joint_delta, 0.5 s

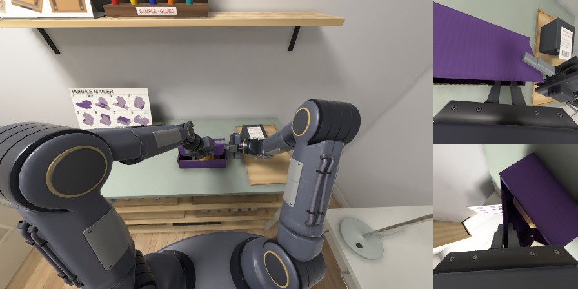R joints -12 36 -26 112 96 64 -32, 526 -76 955, 46 85 -26, -50 1 -87, 8. L joints -49 32 -29 105 23 30 5, 474 -29 951, 30 -41 -86, -7 -91 40, 20. Torso joints 457. Base. Camera 52 -10 1470, 67 -8 -74, -12 -99 0

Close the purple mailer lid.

R525540509534573558302492 L347511350467377597604500 B500500500
